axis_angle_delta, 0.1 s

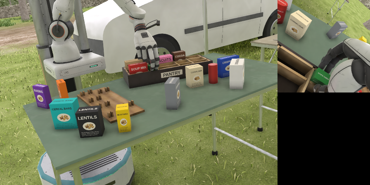R 436 344 92, 1 0 -100, 95 -30 1, 42, tips 21 36 177, 33 99 178, 9 99 177, -14 58 87, -31 57 80. Base. Camera 1697 -414 491, -83 43 -34, 50 86 -12

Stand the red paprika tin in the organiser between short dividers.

position: 0.1 0.1 1.2; rotation: 0.16 -0.67 0.73 0.3; gripper: 4.3; thumb: 0.0 -0.2 0.0; index: 0.0 0.1 0.1; middle: 0.0 0.0 0.0; ring: 0.0 0.0 0.3; little: 0.0 0.0 0.2
